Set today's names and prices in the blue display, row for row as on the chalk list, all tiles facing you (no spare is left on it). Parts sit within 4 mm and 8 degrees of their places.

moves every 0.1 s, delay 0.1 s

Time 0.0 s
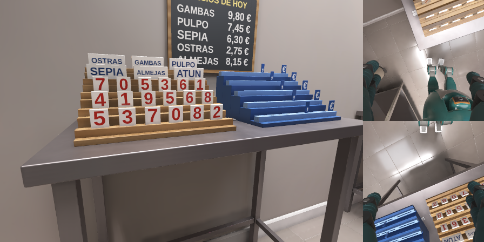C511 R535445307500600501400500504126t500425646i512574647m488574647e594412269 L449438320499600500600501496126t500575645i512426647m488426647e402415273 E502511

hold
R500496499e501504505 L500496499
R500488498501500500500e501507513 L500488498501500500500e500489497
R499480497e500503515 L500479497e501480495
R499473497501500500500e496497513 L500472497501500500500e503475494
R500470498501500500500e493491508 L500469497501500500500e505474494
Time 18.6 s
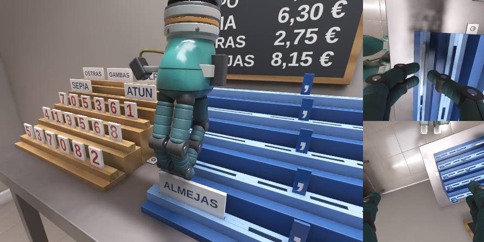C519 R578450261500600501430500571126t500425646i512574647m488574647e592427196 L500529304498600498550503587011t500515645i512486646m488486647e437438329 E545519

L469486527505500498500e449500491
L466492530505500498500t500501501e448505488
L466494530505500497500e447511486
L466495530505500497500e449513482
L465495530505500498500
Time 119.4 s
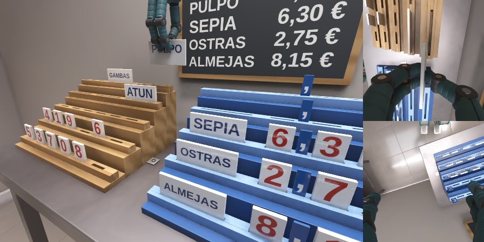C519 R578451261500600500430500571126t500425646i512574647m488574647e592427196 L496493357495600502550501587000t500508644i512492646m488492646e431438328 E545519

L535508469499500504500
L535510469498500503500
L535510470498500503500
L533511471499500503500
L529510475
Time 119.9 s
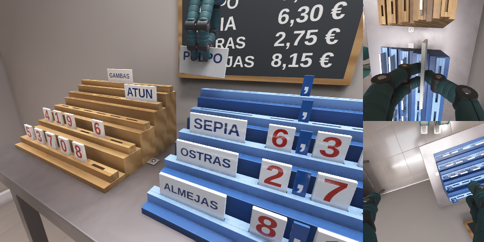C519 R578451261500600500430500571126t500425646i512574647m488574647e592428196 L516498338487599500549506587000t500508644i512492646m488492646e450437328 E545519

L522508481
L512505490499500500500
L503502497
L500500500
hold
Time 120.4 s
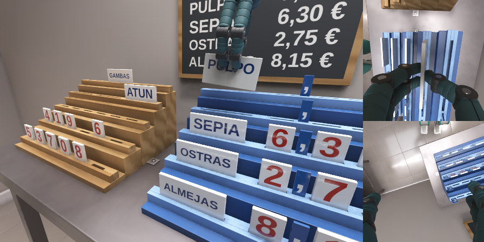C519 R578451261500600500430500571126t500425646i512574647m488574647e592427196 L522501333487599499549507587000t500508644i512492646m488492646e456438328 E545519

L500502500
L499515500499500500500
L498526501498499501500e502508503
L499525502
L500517501
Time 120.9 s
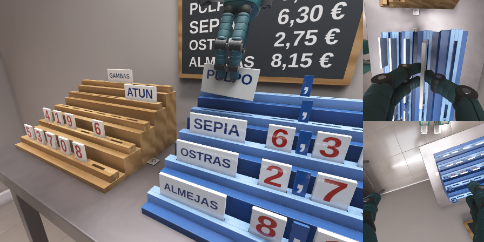C519 R578451261500600500430500571126t500425646i512574647m488574647e592428196 L522508333486599497548509587000t500508644i512492646m488492646e456441329 E545519

L500512499
L501508499
L502505499t500473483i500525486m500524486
L502504499499500499500
L501505500498500496500
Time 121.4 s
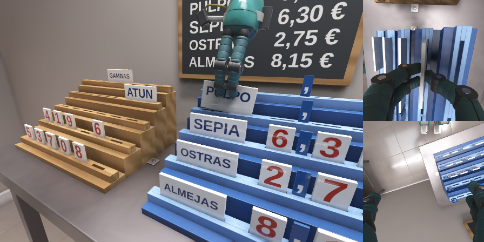C519 R578451261500600501430500571126t500425646i512574647m488574647e592428196 L523513333486599497549509587000t500508644i512492646m488492646e457443330 E545519

L499506501497500494500
L497506501497500494500
L497506501498500495500
L498504501
L499501501499500499500
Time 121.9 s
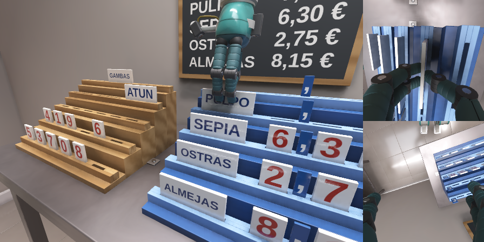C519 R578451261500600500430500571126t500425646i512574647m488574647e592428196 L522517333495600493549509587000t500508644i512492646m488492646e451445331 E545519

hold
L500500500
hold
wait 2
L500501500
hold
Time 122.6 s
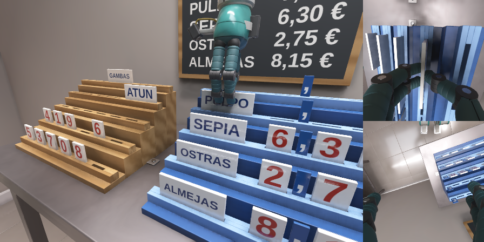C519 R578451261500600501430500571126t500425646i512574647m488574647e592428196 L522517333495600492549509587000t500508644i512492646m488492646e451445331 E545519

hold
hold
L500501500t500485493i500513494m500513494
Lt500499500i500501500m500501500
Lt500502500i500499500m500499500
Lt500503500i500498500m500498500
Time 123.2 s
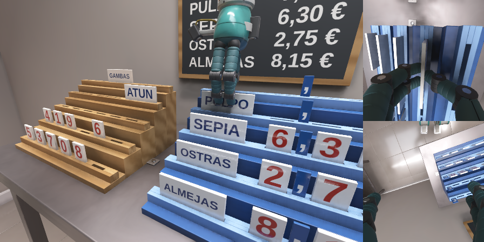C519 R578451261500600501430500571126t500425646i512574647m488574647e592428196 L522517333496600492549509587002t500509645i512491647m488491647e451445331 E545519

Lt500503499i500497499m500497499
Lt500503500i500496500m500496500
Lt500502500i500497500m500497500
L500498500t500502500i500497500
L500487500t500502500m500498500
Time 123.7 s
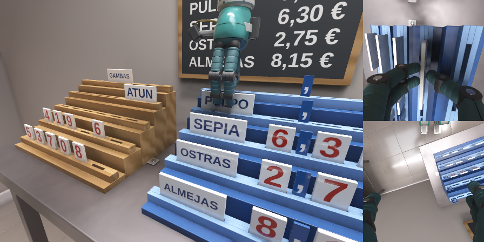C519 R578451261500600500430500571126t500425646i512574647m488574647e592428196 L522517333495600492549509587008t500513645i512487646m488487646e451445331 E545519

L498475500
L487471501501500500500
L474475502503500499500t500501500
L462489504503500498500
L454504505503500498500
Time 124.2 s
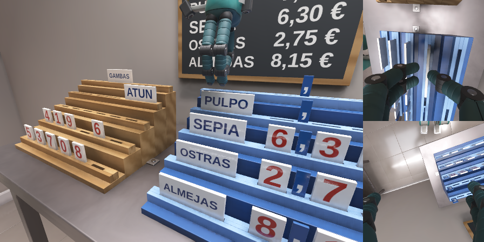C519 R578451260500600501430500571126t500425646i512574647m488574647e592428196 L511506335497600496549505587012t500515645i512486646m488486646e439441330 E545519

L451512506503500499500
L451514506503500499500
L452514505503500499500
L451513505503500499500
L451513505503500498500
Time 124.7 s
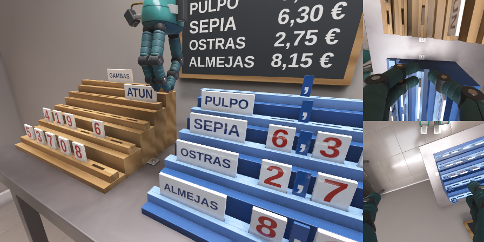C519 R578451261500600501430500571126t500425646i512574647m488574647e592428196 L487512337500600501549499587012t500515645i512486646m488486646e412445324 E545519

L452513505503500498500
L452514505503500499500
L451514505503500499500
L451513505504500499500e460510466
L452513505504500498500e463511464
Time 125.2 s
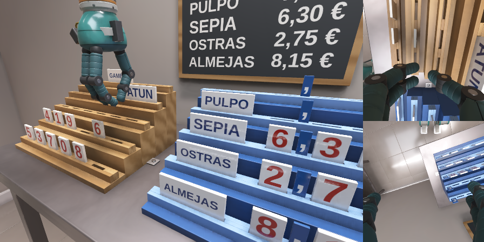C519 R578451261500600501430500571126t500425646i512574647m488574647e592428196 L461519340503600507549493587012t500515645i512486646m488486646e388450308 E545519

L453513505503500498500e467511463
L451513506503500499500
L451514505503500499500
L453512505503500499500
L460511504502500499500
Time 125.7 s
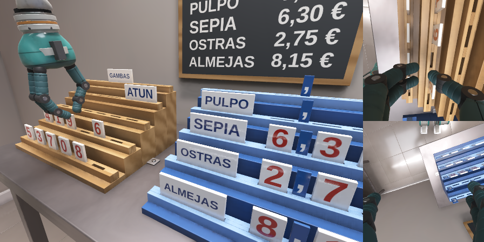C519 R578451261500600500430500571126t500425646i512574647m488574647e592428196 L434526343507599513549486586012t500515645i512486646m488486646e373454287 E545519

L470509504e491505481
L484505502
L495501501
hold
hold
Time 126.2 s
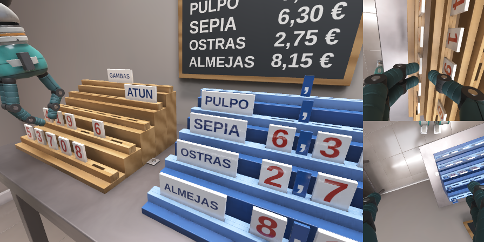C519 R578451261500600501430500571126t500425646i512574647m488574647e592428196 L423529344507599514549484586012t500515645i512486646m488486646e370455282 E545519

L501515500
L501529499
L500529499e504500509
L499522499t500497500i500503500m500504500e503502507
L500513500i500504500e502501505
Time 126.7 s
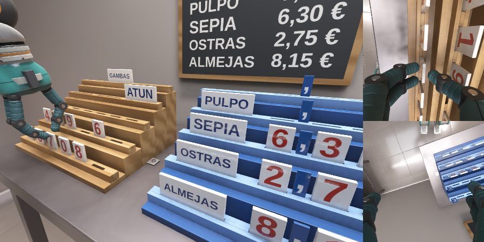C519 R578451261500600500430500571126t500425646i512574647m488574647e592428196 L423541344507599514549485586012t500515645i512486646m488486646e371455285 E545519

L500506500m500504500e501500502
Lt500497501i500504500m500505500e501500501
L500498500499500501500t500497501i500504500
L500489501494500504500t500496500i500504500m500505500
L501478501490500506500t500501500i500505500m500501500
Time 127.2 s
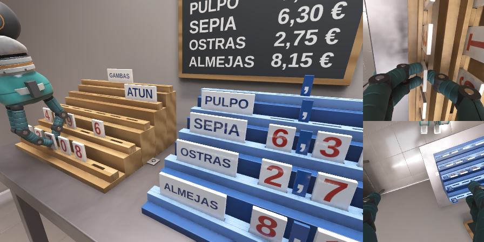C519 R578451261500600501430500571126t500425646i512574647m488574647e592427196 L423541344506599512549486586003t500511646i512491647m488491647e373454288 E545519

L502467501492500504500t500493497i500504498m500505498
L505461499t500481490i500513493m500514493e499502499
L518464496499500501500t500471482i500520488m500522488e502502505
L535470493499500501500t500470481i500522488m500524487e510498518
L547480491i500522488m500524487
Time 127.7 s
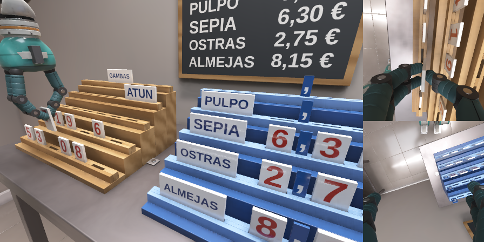C519 R578451260500600501430500571126t500425646i512574647m488574647e592428196 L429524343500600503550497587000t500508644i512493646m488492646e375454293 E545519

L552486491499500501500
L552489490498500501500t500472483
L552490490
L552490490499500500500
L553490490498500500500
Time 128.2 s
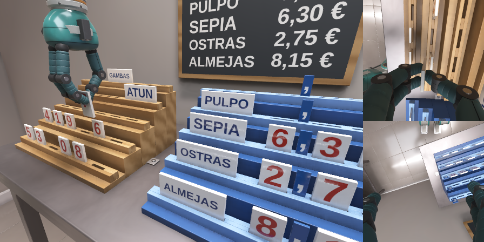C519 R578451261500600500430500571126t500425646i512574647m488574647e592427196 L457516337499600501550500587000t500508644i512493646m488492646e391448311 E545519

L553490491
L552490491499500500500
L551490490499500500500e547488524
L552489490498500500500
L553489490
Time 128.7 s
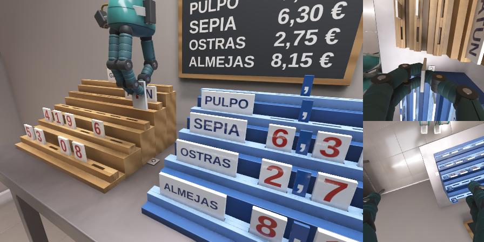C519 R578451260500600500430500571126t500425646i512574647m488574647e592427196 L489510332498600498549503587000t500508644i512493646m488492646e416443325 E545519

L552491490499500500500
L552490490499501500500
L552489491499501500500
L553489490499500500500e553493501
L552490490499500501500e553493497
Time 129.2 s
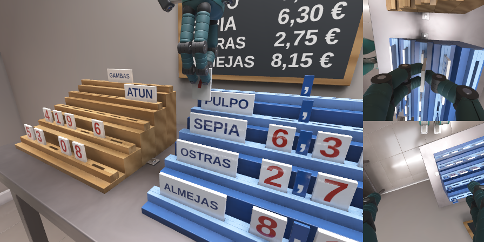C519 R578451261500600500430500571126t500425646i512574647m488574647e592427196 L518504326497600496550505587000t500508644i512493646m488492646e445439329 E545519

L552491490499500500500e553496494
L551493491499500500500t500473483i500523487m500525486e550500491
L543496493e542501490
L531499494
L516500497
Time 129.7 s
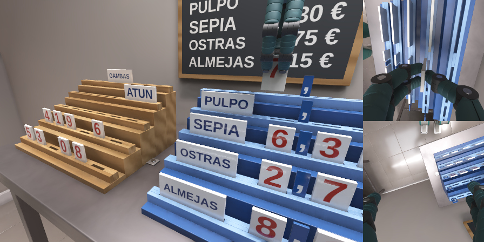C519 R578451260500600501430500571126t500425646i512574647m488574647e592428196 L541502322496600495550507586000t500508644i512493646m488493646e470439325 E545519

L505499499
L500500500500500499500
hold
L499502500
L499515501499499500500
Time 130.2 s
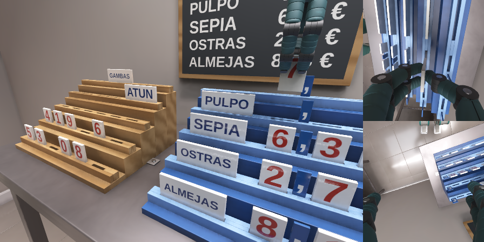C519 R578451261500600501430500571126t500425646i512574647m488574647e592428196 L543502321496600495550507586000t500508644i512493646m488493646e471439325 E545519

L498527502499498501500
L499527501
L500520500
L500515500
L500512500
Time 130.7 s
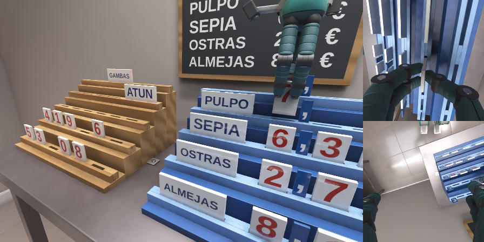C519 R578451261500600500430500571126t500425646i512574647m488574647e592428196 L543513322496600494548508587000t500508644i512493646m488493646e471445326 E545519

L500510500
L500509500
L500506500
hold
hold
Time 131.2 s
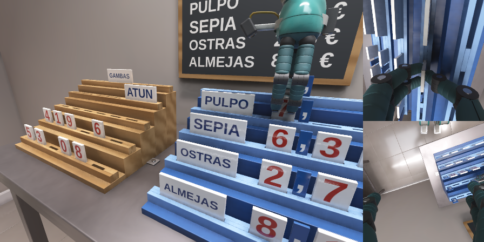C519 R578451261500600501430500571126t500425646i512574647m488574647e592428196 L543517322496600494548508587000t500508644i512493646m488493646e472446327 E545519

L500501500t500479489i500518491m500519490
Lt500493497i500506497m500507497
L500502500t500501500i500499500m500499500
Lt500502500i500498500m500498500
Lt500503500i500497500m500497500
Lt500503500i500497500m500497500
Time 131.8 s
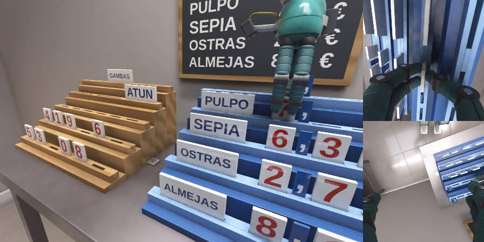C519 R578451261500600500430500571126t500425646i512574647m488574647e592428196 L543518322496600494548508587004t500511645i512490646m488490647e472447327 E545519

Li500497500m500497500
L500497500m500497500
L500486500t500502500i500498500m500497500
L498474501i500498500
L489469504
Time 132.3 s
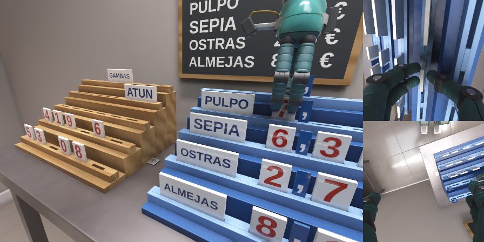C519 R578451261500600500430500571126t500425646i512574647m488574647e592428196 L543514322496600494548508587010t500514645i512487646m488486647e471444327 E545519

L476472508501500499500t500501501
L462484512
L452497516501500499500
L449505518502500499500e449497505
L449507518
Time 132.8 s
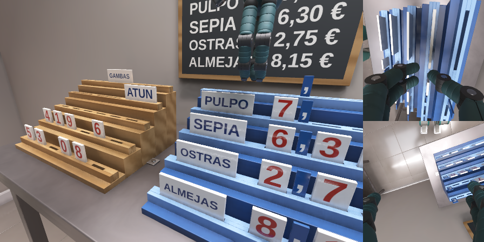C519 R578451261500600500430500571126t500425646i512574647m488574647e592428196 L522506329498600496548504587012t500515646i512486646m488486647e449440329 E545519

L448507517501501500500
L448508517501500500500
L448507518502500500500
L448507518502500500500
L449507517502500500500
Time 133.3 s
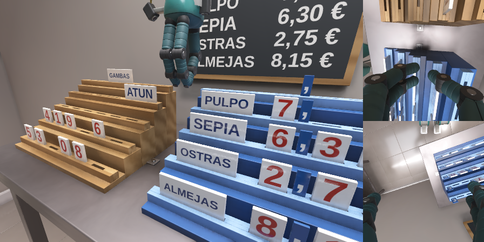C519 R578451261500600501430500571126t500425646i512574647m488574647e592428196 L496509337499600499549502587012t500515646i512486646m488486647e420443327 E545519

L449507517502500499500
L449507518
L448507518501501500500
L449507517502501500500
L449506517502500500500
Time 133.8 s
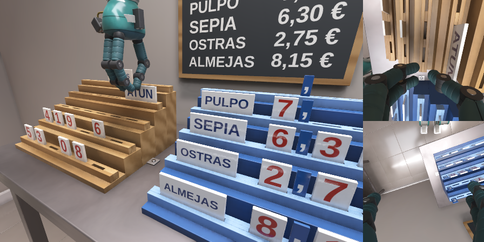C519 R578451261500600501430500571126t500425646i512574647m488574647e592428196 L465513348501600502550498587012t500515646i512486646m488486647e397448316 E545519

L449506518502500499500
L448507518502500499500
L448507518e476508477
L449507518502500500500
L450507517502500499500
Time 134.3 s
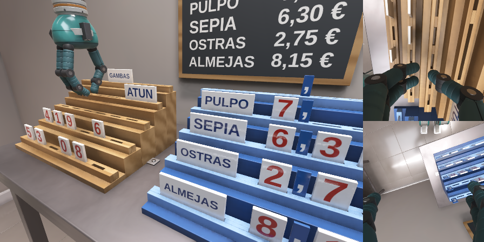C519 R578451260500600501430500571126t500425646i512574647m488574647e592428196 L437517358502600505550494587012t500515646i512486646m488486647e383451303 E545519

L448507517502500500500
L448506518502500500500
L450507518502500499500e491505488
L459506514
L470504510
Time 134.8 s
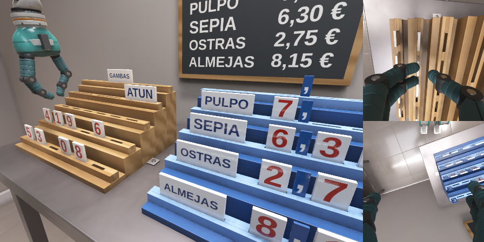C519 R578451261500600501430500571126t500425646i512574647m488574647e592428196 L412520366504600507549492586012t500515646i512486646m488486647e377453295 E545519

L484502505
hold
hold
hold
L500515500
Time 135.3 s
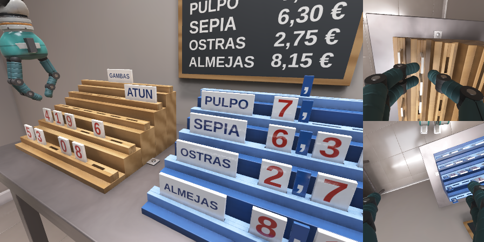C519 R578451261500600501430500571126t500425646i512574647m488574647e592428196 L406521368504600508550491586012t500515646i512486646m488486647e377453295 E545519

L500529500
L500530500
L501523500t500495500i500503501m500504500
L500514500t500494500i500504501m500505500
L500506500i500504500m500505500e500503501
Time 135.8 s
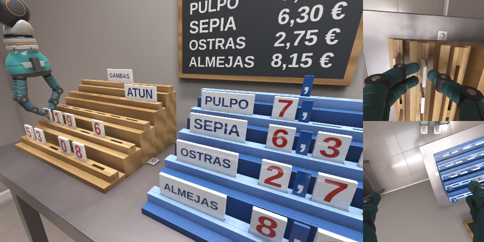C519 R578451261500600500430500571126t500425646i512574647m488574647e592428196 L406533368503600508550492586009t500513646i512487647m488487647e378452297 E545519

Lt500494500i500506500m500505500
L500498500t500497500i500506500m500505500
L500489500498500502500t500498499i500501499m500501499
L500478500496500503500t500487493i500509495m500510495
L501467501496500502500t500476485i500517490m500518490
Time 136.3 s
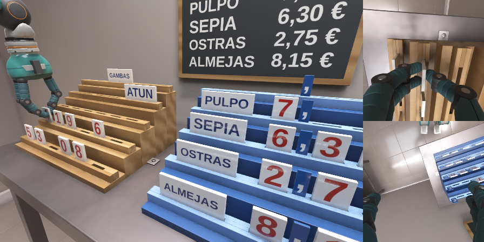C519 R578451261500600501430500571126t500425646i512574647m488574647e592427196 L406530368502600506550494586002t500510646i512490647m488490647e379452298 E545519

L505462499t500469479i500524487m500524487
L519466493t500471480
L535474487t500472481e501501502
L545483483499500501500t500472482e505501508
L550491482m500524487e509498512
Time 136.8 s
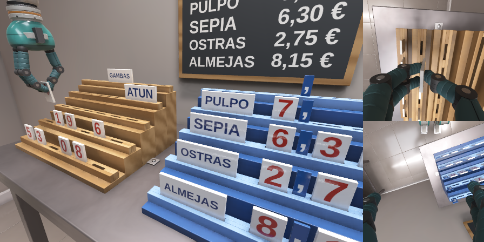C519 R578451261500600500430500571126t500425646i512574647m488574647e592428196 L417514364501600503550497587000t500507644i512491646m488491646e379452298 E545519

L551495482498500500500e512497515
L551495482498500500500
L551495482
L551495481499500500500
L551495481
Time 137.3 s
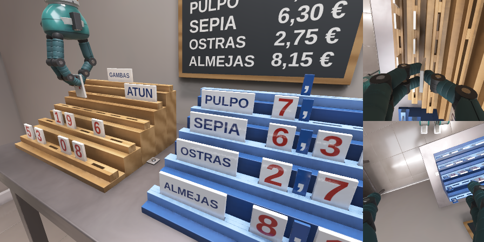C519 R578450260500600500430500571126t500425646i512574647m488574647e592427196 L447510353499600501550499587000t500507644i512491646m488491646e388449308 E545519

L551495482498500500500
L551495482
L551495482499500500500
L551495482499500501500e537491521
L551495482e541489520
